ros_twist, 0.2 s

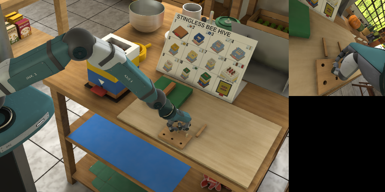R 503 494 29, 0 -1 -100, 68 73 -1, 0, tips 17 36 106, 19 54 108, 7 44 67. Base. Camera 904 -393 1053, -41 63 -66, 82 57 4

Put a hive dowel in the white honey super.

twist: {linear: {x: 0.000, y: 0.001, z: 0.027}, angular: {x: 0.00, y: 0.00, z: 0.00}}
gripper: {position: 0.000}
thumb: {thumb_x: 0.000, thumb_y: 0.000, thumb_z: 0.000}
index: {index_x: 0.000, index_y: 0.000, index_z: 0.000}
middle: {middle_x: 0.000, middle_y: 0.000, middle_z: -0.009}
cmd_vel: {linear: {x: 0.000, y: 0.000}, angular: {z: 0.00}}
